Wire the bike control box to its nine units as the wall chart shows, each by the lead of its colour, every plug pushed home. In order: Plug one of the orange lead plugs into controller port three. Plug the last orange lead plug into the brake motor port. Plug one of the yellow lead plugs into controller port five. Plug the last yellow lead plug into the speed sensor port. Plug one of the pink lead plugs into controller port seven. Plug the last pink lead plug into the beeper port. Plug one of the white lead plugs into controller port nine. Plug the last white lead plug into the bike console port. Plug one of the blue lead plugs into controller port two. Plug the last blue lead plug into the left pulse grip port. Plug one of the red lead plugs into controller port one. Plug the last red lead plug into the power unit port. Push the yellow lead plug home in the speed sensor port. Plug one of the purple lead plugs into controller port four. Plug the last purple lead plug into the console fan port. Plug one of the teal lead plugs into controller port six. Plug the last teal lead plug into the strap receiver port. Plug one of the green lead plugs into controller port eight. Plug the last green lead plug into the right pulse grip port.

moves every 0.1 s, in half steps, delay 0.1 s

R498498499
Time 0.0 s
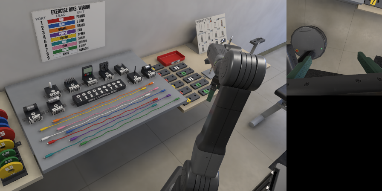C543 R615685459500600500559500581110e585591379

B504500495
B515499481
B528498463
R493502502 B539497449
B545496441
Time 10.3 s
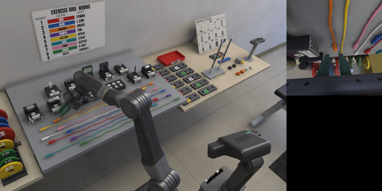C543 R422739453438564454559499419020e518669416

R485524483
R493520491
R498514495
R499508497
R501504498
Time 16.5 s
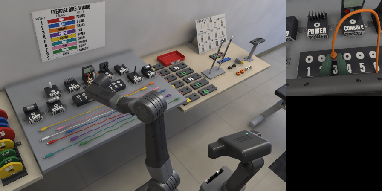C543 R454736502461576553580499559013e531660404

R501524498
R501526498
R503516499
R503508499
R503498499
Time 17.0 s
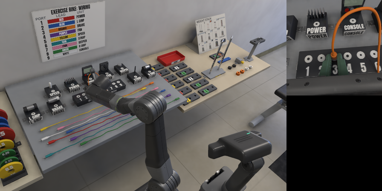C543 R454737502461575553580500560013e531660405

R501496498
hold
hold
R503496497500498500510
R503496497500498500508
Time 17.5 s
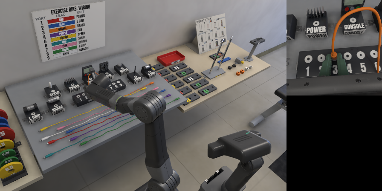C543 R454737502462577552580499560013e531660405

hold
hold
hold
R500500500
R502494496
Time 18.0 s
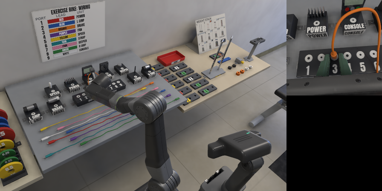C543 R454737502462577552580499560021e531660405

R508486490
R516472481499498497500
R524456467497494490500
R533440455498486480500
R541430448496478468500
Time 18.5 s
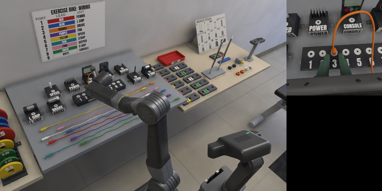C543 R458729496464579549578496563021e537657399

R545428447494472463500
R550432451492470460500
R558448474494470457500
R569474506494470457500
R580498537492472456500
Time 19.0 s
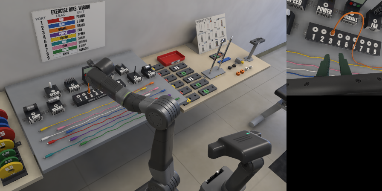C543 R470713486482590539555477580021e542656394

R587514557492472456500
R589522567492470456500
R591522568494470457500
R591522568494470457500
R591520568494470457500
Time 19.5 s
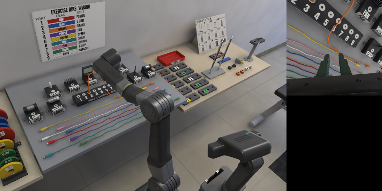C543 R496717503513594531514467593021e537659408

R590520569494470457500
R590518569494470457500
R589520569494470457500
R585522567496470457500
R580530563496470457500
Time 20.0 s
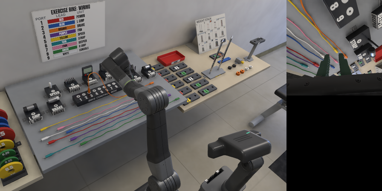C543 R520722522540585533475476594021e535665421

R572542557495472459500
R563550552496474462500
R556554547496474462500
R545548538498478469500
R531534525498484480500
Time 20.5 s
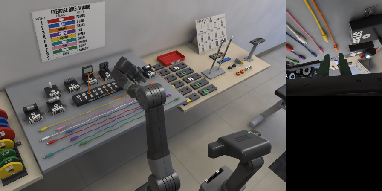C543 R537733536558570541448493585021e534669429

R519518512499490487500
R507506503
hold
hold
hold
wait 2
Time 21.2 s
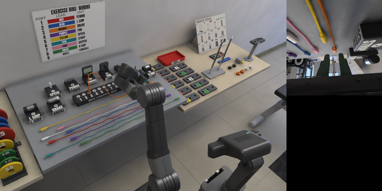C543 R541738539562564545441500581021e535671432

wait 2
R510504506499500502500
R522510515498500504500
R533514524496500505500
R537518526496500505500
R528520520498500504500
R517518511
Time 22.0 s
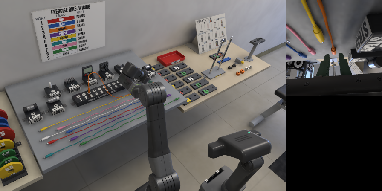C543 R548742545560567543441500581021e537673437

R509516504499500502500
R504512500
R501506498
hold
hold
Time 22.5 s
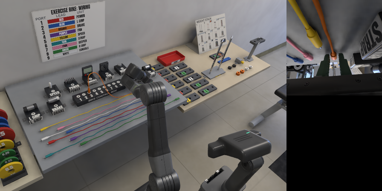C543 R550746547559568543441500581021e537674439

R501498498500500500479
hold
hold
hold
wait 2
R498492499502500501500
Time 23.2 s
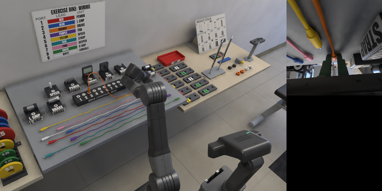C543 R550746547559568543441500581013e538674439

R496482498502502505500
R491470496502510516500
R485462494503518525500
R478456495505524535500
R474456496507530542500
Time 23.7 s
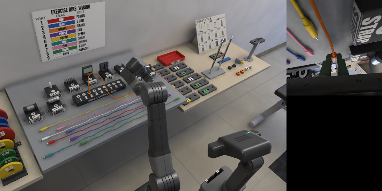C543 R547740546552576539450490586013e538673438

R474454496507532542500
R472452495507530542500
R470452490507528542500
R464450483505528541500
R448450464505526536500
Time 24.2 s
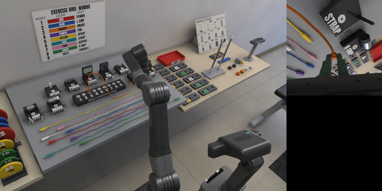C543 R538725544526591532489470595013e540671435

R432450444505522530500
R421448429504518528500
R414450420503516525500
R410452418503516525500
R410456418503518525500
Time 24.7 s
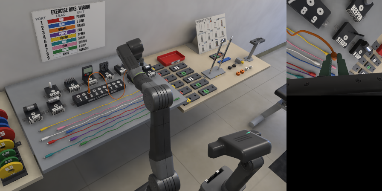C543 R516712525508594533515466593013e540662418

R408468419503518525500
R403480421503516525500
R399488424503516525500
R397494425503516525500
R397498425503516525500
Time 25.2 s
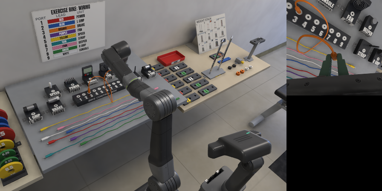C543 R492707506493593536536469588013e541658406

R397500423503516525500
R397498423503516525500
R397496425503516525500
R397496425505516526500
R398498426505516526500
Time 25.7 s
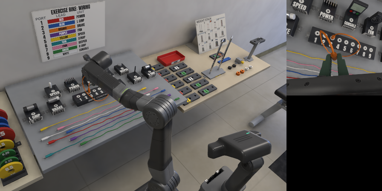C543 R460706483477588542558478579013e540656394

R398498428503516525500
R397500430503516525500
R402516443504516523500
R409534463504516523500
R416560489504514523500
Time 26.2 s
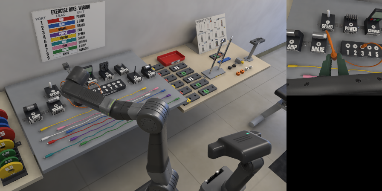C543 R432710466465580549574491567013e531658391

R423580508504512521500
R435584517503512519500
R447574519503508514500
R464554520503504510500
R481538520
